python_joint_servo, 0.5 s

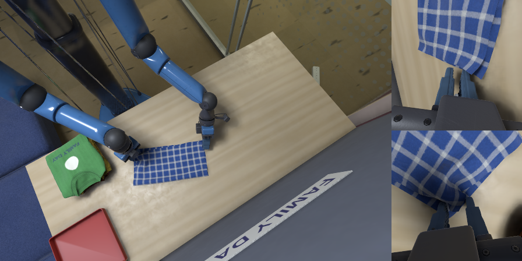R joints -32 5 81 -3 -82 11, 421 -14 26, 8 -1 -100, 36 -93 4, 30. L joints 21 8 69 36 -59 -152, 557 282 28, 51 -34 -79, -72 33 -61, 13. Torso joints 801. Base. Camera 721 128 993, -25 15 -96, 54 84 0
right.servo_j([-0.564, 0.085, 1.416, -0.055, -1.437, 0.195])
right.gripper.move(0.030)
left.servo_j([0.373, 0.143, 1.200, 0.626, -1.022, -2.656])
left.gripper.move(0.013)
torso.move(0.801)
base.move(0.000, 0.000, 0.000)

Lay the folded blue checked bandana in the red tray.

right.servo_j([-0.571, 0.053, 1.457, -0.058, -1.454, 0.192])
right.gripper.move(0.033)
left.servo_j([0.407, 0.174, 1.168, 0.635, -1.040, -2.688])
